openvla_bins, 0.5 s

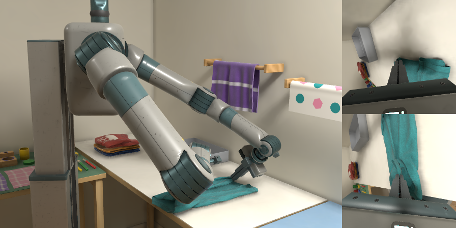R 51 288 1438, -14 61 78, 15 79 -59, 3. L 277 273 1663, -40 58 71, 39 81 -44, 2. Base. Camera 631, 1 -98 -20

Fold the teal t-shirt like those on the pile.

128 134 129 128 128 128 1 131 131 124 130 128 128 10 128 128 128
